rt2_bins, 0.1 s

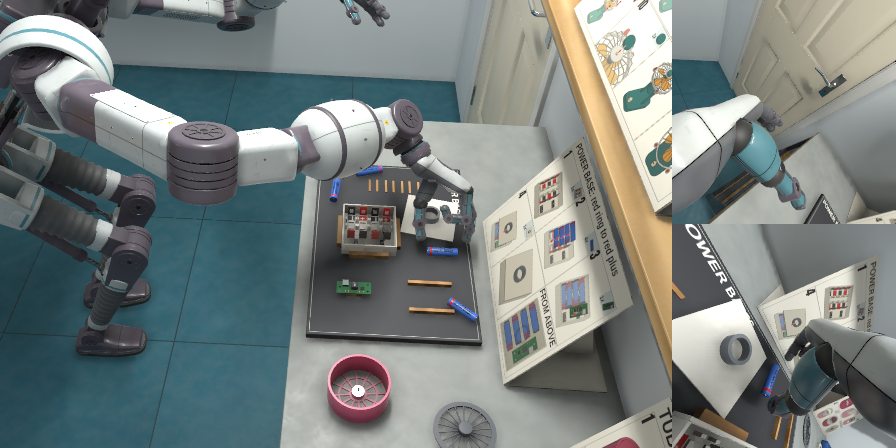R 893 -477 64, -8 -61 -79, 99 -14 1, 49, tips 22 10 153, 22 105 154, 8 54 93. L 796 83 250, 55 -69 -46, -59 -72 37, 119, tips 21 14 152, 30 -130 154, 6 -130 154. Base. Camera 521 -1450 1131, 10 69 -72, 99 -10 4

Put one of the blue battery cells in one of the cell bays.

0 128 126 122 129 129 128 149 128 128 128 128 128 128 128 128 128 128 128 128 128 128 128 0 128 128 128 128 128 128 128 128 128 128 128 128
